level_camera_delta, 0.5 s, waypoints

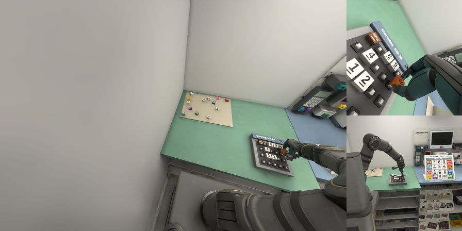R 577 572 238, 20 98 -5, 27 -1 96, 7, tips 14 26 104, 13 54 105, 5 38 53. Base. Camera 638, 0 77 64, 100 0 0

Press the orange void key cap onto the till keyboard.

R499521500502501498493t504530485i505471485m500500500 B500500500
